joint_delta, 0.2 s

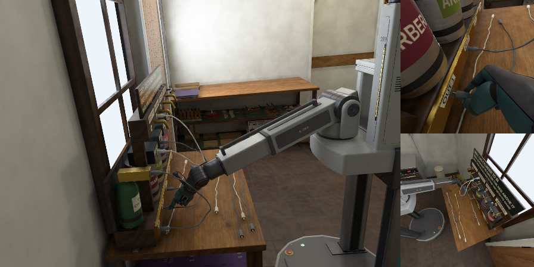R joints -15 72 187 -38 -52 145, 803 100 48, 66 24 -72, -3 -94 -34, 0, tips 15 39 121, 16 63 122, 7 32 71, -8 29 64, -17 31 56. Torso joints 686. Base. Camera 621 1229 798, 2 -94 -34, -100 1 -8

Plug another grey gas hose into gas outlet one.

R500500500500501500500t506527485i506470489m500500499r500500499l500500500 B500500500
